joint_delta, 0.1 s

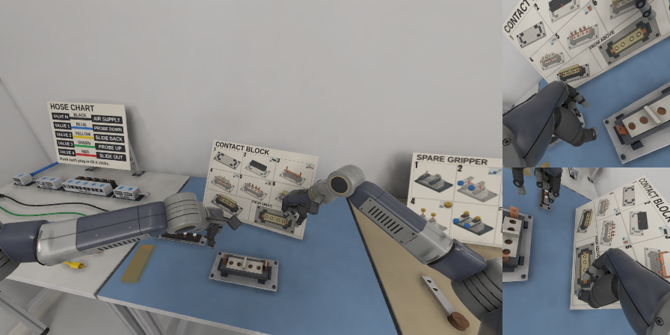R joints 45 75 -73 87 79 -69 -8, 560 -149 102, 0 0 -100, 71 71 0, 8, tips 15 30 125, 15 63 126, 7 44 74, -10 40 66, -21 39 59. L joints 38 92 -94 105 59 -66 62, 515 94 86, 0 1 -100, -98 20 1, 26, tips 14 -18 124, 15 -75 125, 6 -43 74, -10 -40 66, -22 -40 58. Torso joints 565. Base. Camera 124 -3 570, 86 -2 -52, -3 -100 0

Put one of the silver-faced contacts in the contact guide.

R500497498500498502499499t500500500i500500500m500500500r500500499l500500500 L566475485438520576386499t501499500i500500500m500500500r500500500l500500500 T503 B500500500
